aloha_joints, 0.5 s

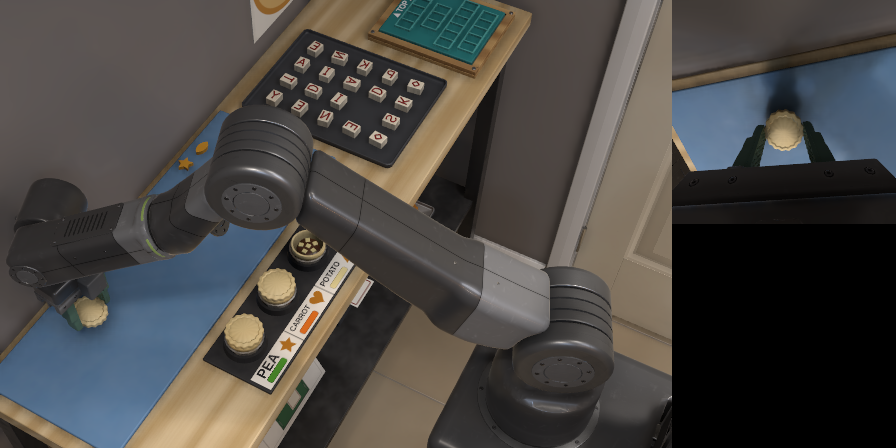R joints -21 62 55 0 63 27, 696 172 40, 0 0 -100, -11 -99 0, 47. Torso joints 508. Base. Camera 13 663 1226, 29 -54 -79, -88 -48 0
[-0.363, 1.082, 0.966, -0.001, 1.092, 0.473, 0.43, 0.508, 0.000, 0.000, 0.000]

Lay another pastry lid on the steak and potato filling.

[-0.317, 0.937, 1.150, -0.001, 1.054, 0.427, 0.41, 0.508, 0.000, 0.000, 0.000]
